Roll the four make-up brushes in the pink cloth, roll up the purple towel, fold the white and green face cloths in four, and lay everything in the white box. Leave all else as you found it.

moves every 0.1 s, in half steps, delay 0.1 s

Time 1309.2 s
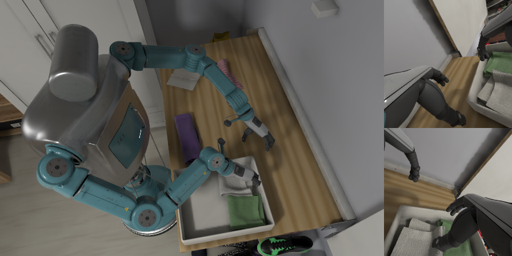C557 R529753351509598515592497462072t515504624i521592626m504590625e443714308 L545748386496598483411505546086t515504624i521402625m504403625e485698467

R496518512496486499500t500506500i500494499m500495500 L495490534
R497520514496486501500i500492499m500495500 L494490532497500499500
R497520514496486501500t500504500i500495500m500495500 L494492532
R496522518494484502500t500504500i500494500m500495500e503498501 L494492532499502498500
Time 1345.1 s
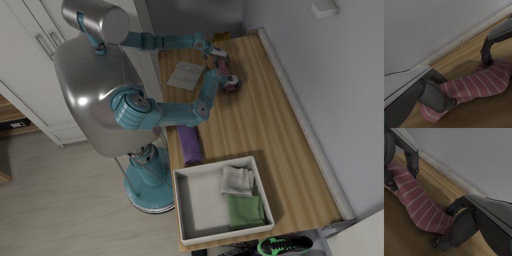C557 R528784495498598521596496527068t515506624i521589626m504589625e484721409 L520778530507598484404502472018t515469624i521436625m504435625e422720526

R500504500t500505500i500498500
R500504500t500509500i500494500m500495500
Rt501516499i500489500m500493500
Rt501520498i500487499m500491499
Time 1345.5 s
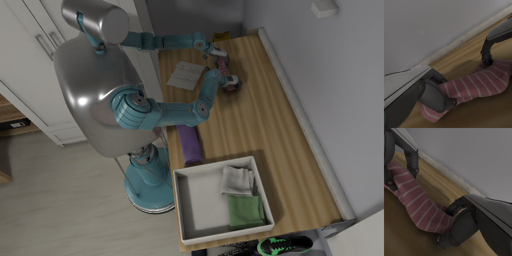C557 R528784495498598521596496527054t516515624i521582626m504584625e484721409 L520778530507598484404502472018t515469624i521436625m504435625e422720526

Ri500490499m500492499
R500502500t500507499i500494499m500492500
R500502500t499501500m500494500
Rt499498501i500499500m500495501
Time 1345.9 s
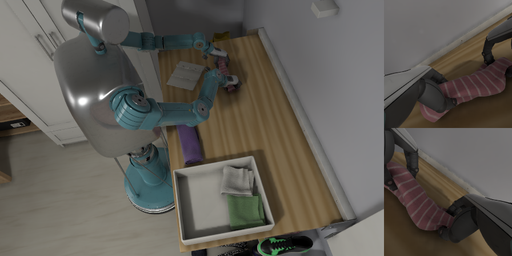C557 R529784495498598521596496527031t516528623i521572624m504575624e484721409 L520778530507598484404502472018t515469624i521437625m504435625e422720526

R500504500t499497501
Rt500497501
hold
R500504500t500498500
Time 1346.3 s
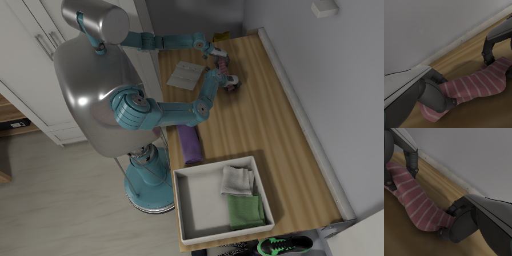C557 R529784495498598521596496527033t515525624i521572625m504573625e484721409 L520778530507598484404502472018t515469624i521437625m504435625e422720526

Rt500496501i500502501m500501501
R500502500t500494501i500504501m500503501
Rt500493501i500504501
Rt500494500i500503500m500504501
Rt500494500
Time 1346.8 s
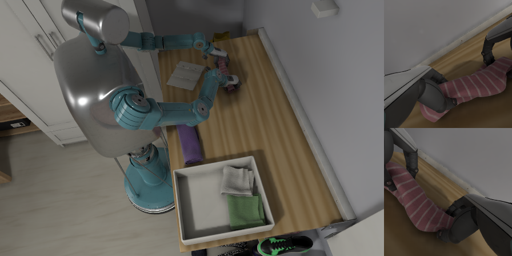C557 R529783495498598521596496527040t515520625i521575626m504574625e484721409 L520778530507598484404502472018t515469624i521437625m504435625e422720526

Rm500504501
R500502500t500496500
Rt500503500i500498500m499500500
Rt500512498i500493499m500496499
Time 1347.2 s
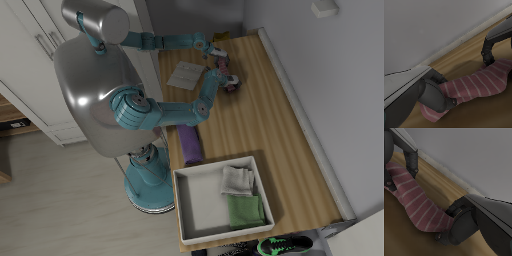C557 R529783495498598521596496527045t515516625i521576625m504576625e484721409 L520778530507598484404502472018t515469624i521437625m504435625e422720526

Rt501520497i500489498m500494499
Rt501520496i500488498m500493499
Rt501515496i500490498m500493499
Rt501509498i500493499m500494500
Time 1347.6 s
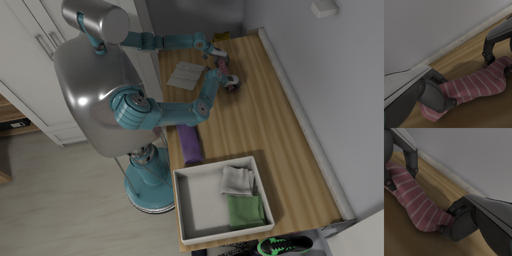C557 R529784495498598521596496527014t516537621i521564624m504568624e484721409 L520778530507598484404502472018t515469624i521437625m504435625e422720526

Rt500503500i500496500
R501502502t500498501i500499500
Rt500497501i500499500
R500502500t500496502
